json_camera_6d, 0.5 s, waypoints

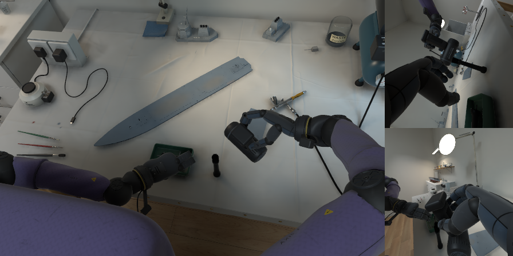R 139 21 786, -70 54 47, -46 -84 29, 35, tips 17 15 106, 26 66 107, 7 66 107. L -31 96 902, 38 -18 91, -78 46 42, 36, tips 17 -14 105, 26 -66 107, 7 -66 107. Camera 896, -11 -55 -83
{"right": {"position": [0.139, 0.021, 0.786], "rotation": [-0.550, 0.015, -0.835, -0.456, -0.843, 0.285], "gripper": 0.035, "thumb": [0.017, 0.015, 0.106], "index": [0.026, 0.066, 0.107], "middle": [0.007, 0.066, 0.107]}, "left": {"position": [-0.031, 0.096, 0.902], "rotation": [0.490, 0.871, -0.034, -0.782, 0.457, 0.424], "gripper": 0.036, "thumb": [0.017, -0.014, 0.105], "index": [0.026, -0.066, 0.107], "middle": [0.007, -0.066, 0.107]}}

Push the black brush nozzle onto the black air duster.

{"right": {"position": [0.139, 0.020, 0.786], "rotation": [-0.549, 0.016, -0.835, -0.456, -0.844, 0.283], "gripper": 0.020, "thumb": [0.021, 0.053, 0.091], "index": [0.026, 0.039, 0.096], "middle": [0.007, 0.051, 0.102]}, "left": {"position": [-0.004, 0.125, 0.880], "rotation": [0.193, 0.887, 0.419, -0.870, -0.043, 0.492], "gripper": 0.036, "thumb": [0.017, -0.014, 0.105], "index": [0.026, -0.066, 0.107], "middle": [0.007, -0.066, 0.107]}}
